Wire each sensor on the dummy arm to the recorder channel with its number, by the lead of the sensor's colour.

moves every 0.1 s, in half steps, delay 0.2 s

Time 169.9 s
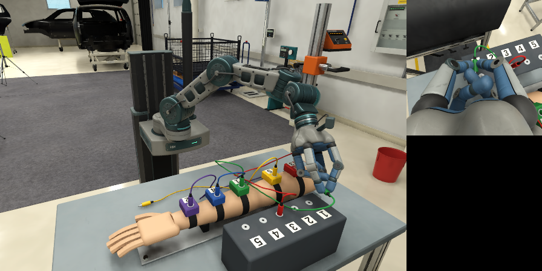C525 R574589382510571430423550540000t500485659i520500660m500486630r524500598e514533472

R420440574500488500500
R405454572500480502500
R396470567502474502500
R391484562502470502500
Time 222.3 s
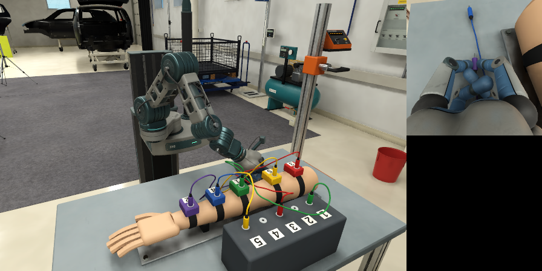C525 R561635452568570522475551418000t500484658i520500659m500485629r524500598e481534457

Rt500515490i484500493
hold
Rt500495496i490500495
Rt500490497i493500496
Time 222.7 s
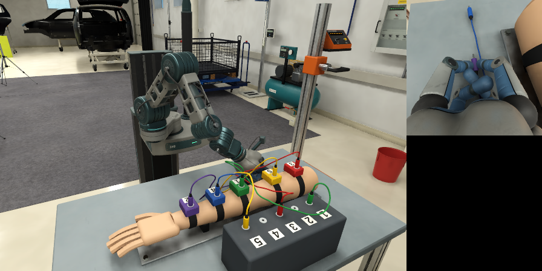C525 R561635452568570522475551418000t500485656i520500659m500485628r524500598e481534457

Rt500490497i496500497
Rt500485501i498500497
Rt500495504i502500500
R498506498500500502500t500501504i503500500
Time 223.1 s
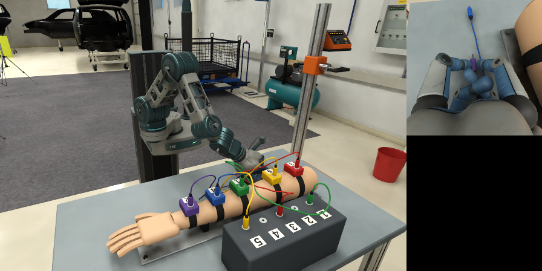C525 R561636452568570522475550417000t500476653i520500658m500484629r524500597e481534457

Rt500506503
R500504498i502500500
Ri502500500
Rt500501500
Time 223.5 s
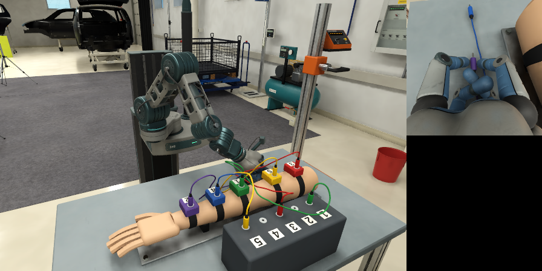C525 R560636452568570522475550417000t500474657i522500658m500484628r524500597e481534457

hold
hold
hold
hold
